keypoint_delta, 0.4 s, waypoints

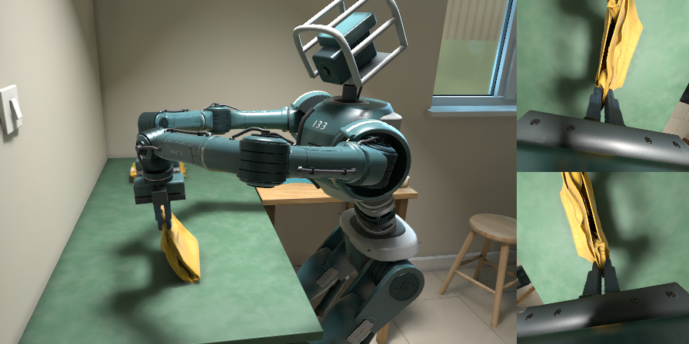R -245 459 1072, 9 99 -9, -98 7 -18, 6. L -210 457 929, 4 99 14, 98 -6 18, 8. Base. Camera 616, 1 33 95, 100 -3 0

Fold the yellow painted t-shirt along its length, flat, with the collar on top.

R499471499483502498492499500 L499472500483501496492498497 B500500500
